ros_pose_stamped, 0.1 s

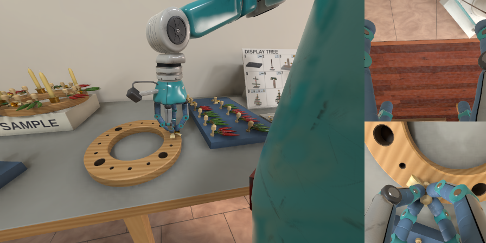R 331 -288 60, -1 0 -100, 52 -85 0, 9, tips 0 -10 123, 12 0 123, 0 13 123, -12 0 123. L 304 347 339, 0 0 -100, 0 -100 0, 126, tips 0 73 123, 73 0 123, 0 -73 123, -73 0 123. Base. Head -53 29. Camera 132 -72 235, 53 -70 -48, -80 -61 0
right_pose: {position: {x: 0.3314, y: -0.2881, z: 0.0596}, orientation: {x: -0.963, y: -0.270, z: 0.002, w: 0.001}}
right_gripper: {position: 0.0093}
right_thumb: {thumb_x: 0.0000, thumb_y: -0.0098, thumb_z: 0.1232}
right_index: {index_x: 0.0115, index_y: 0.0000, index_z: 0.1230}
right_middle: {middle_x: 0.0000, middle_y: 0.0130, middle_z: 0.1232}
right_ring: {ring_x: -0.0117, ring_y: 0.0000, ring_z: 0.1231}
left_pose: {position: {x: 0.3035, y: 0.3466, z: 0.3385}, orientation: {x: 1.000, y: 0.000, z: -0.001, w: 0.000}}
left_gripper: {position: 0.1261}
left_thumb: {thumb_x: 0.0000, thumb_y: 0.0727, thumb_z: 0.1231}
left_index: {index_x: 0.0728, index_y: 0.0000, index_z: 0.1231}
left_middle: {middle_x: 0.0000, middle_y: -0.0728, middle_z: 0.1231}
left_ring: {ring_x: -0.0728, ring_y: 0.0000, ring_z: 0.1231}
base: {forward: 0.0000, left: 0.0000, turn_left: 0.000}
head: {pan: -0.921, tilt: 0.499}

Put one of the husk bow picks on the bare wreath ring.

right_pose: {position: {x: 0.3315, y: -0.2880, z: 0.0595}, orientation: {x: -0.963, y: -0.270, z: 0.003, w: 0.001}}
right_gripper: {position: 0.0132}
right_thumb: {thumb_x: 0.0000, thumb_y: -0.0123, thumb_z: 0.1232}
right_index: {index_x: 0.0141, index_y: 0.0000, index_z: 0.1230}
right_middle: {middle_x: 0.0000, middle_y: 0.0155, middle_z: 0.1233}
right_ring: {ring_x: -0.0143, ring_y: 0.0000, ring_z: 0.1231}
left_pose: {position: {x: 0.3035, y: 0.3465, z: 0.3386}, orientation: {x: 1.000, y: 0.000, z: 0.000, w: 0.000}}
base: {forward: 0.0000, left: 0.0000, turn_left: 0.001}
